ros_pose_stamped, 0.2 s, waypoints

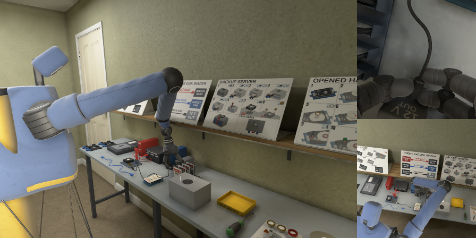R 743 -101 37, 12 -16 -98, -47 86 -20, 6, tips 0 -15 158, 15 16 160, -15 12 161. Base. Camera 143 -1267 621, 47 86 -18, 87 -48 -3
pose: {position: {x: 0.7426, y: -0.1011, z: 0.0371}, orientation: {x: -0.250, y: 0.963, z: -0.094, w: 0.039}}
gripper: {position: 0.0061}
thumb: {thumb_x: 0.0000, thumb_y: -0.0149, thumb_z: 0.1579}
index: {index_x: 0.0152, index_y: 0.0155, index_z: 0.1604}
middle: {middle_x: -0.0152, middle_y: 0.0119, middle_z: 0.1608}
base: {forward: 0.0000, left: 0.0000, turn_left: 0.000}

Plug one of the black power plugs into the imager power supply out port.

pose: {position: {x: 0.7438, y: -0.1008, z: 0.0349}, orientation: {x: -0.250, y: 0.963, z: -0.094, w: 0.037}}
gripper: {position: 0.0000}
thumb: {thumb_x: 0.0000, thumb_y: -0.0085, thumb_z: 0.1544}
index: {index_x: 0.0152, index_y: 0.0091, index_z: 0.1572}
middle: {middle_x: -0.0152, middle_y: 0.0060, middle_z: 0.1566}
base: {forward: 0.0001, left: 0.0000, turn_left: 0.000}
